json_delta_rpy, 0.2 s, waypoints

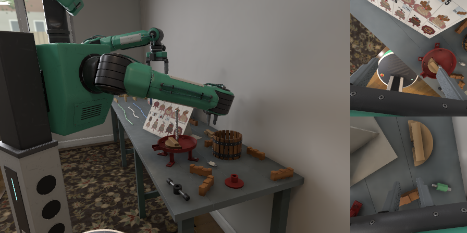R 742 -301 117, 15 21 -97, 76 -65 -2, 30. L 577 -42 410, 0 0 -100, 0 -100 0, 110. Base. Camera -437 -819 512, 81 53 -27, 54 -84 -3

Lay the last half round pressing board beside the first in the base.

{"right": {"position": {"x": 40.6, "y": 12.9, "z": -19.4}, "rotation": {"roll": -0.3, "pitch": -0.4, "yaw": -0.1}}, "left": {"position": {"x": -0.1, "y": 0.0, "z": 0.1}, "rotation": {"roll": -0.1, "pitch": 0.0, "yaw": 0.0}}, "base": {"forward": -0.2, "left": 0.0, "turn_left": 0.0}}
